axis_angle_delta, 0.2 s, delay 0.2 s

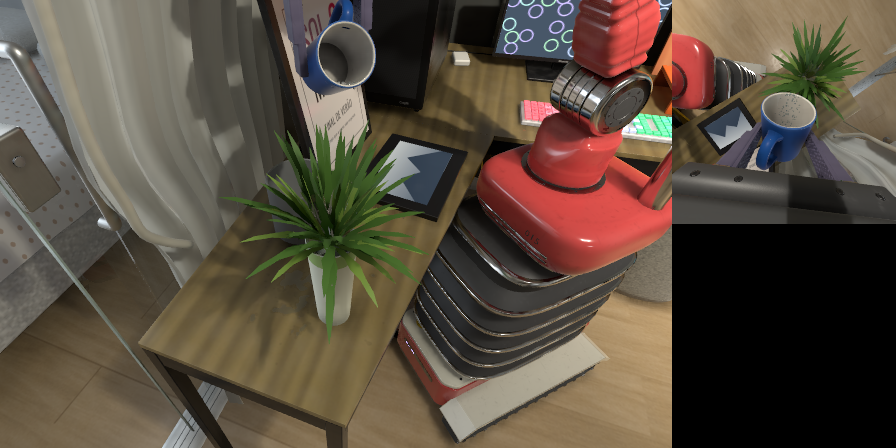R 561 -48 1165, -3 1 -100, 100 -1 -3, 77. Camera 776 452 1383, -28 -65 -70, -91 41 -2

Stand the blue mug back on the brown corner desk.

position: -7.6 -2.7 -6.2; rotation: 0.96 -0.11 -0.26 15.6; gripper: 6.7
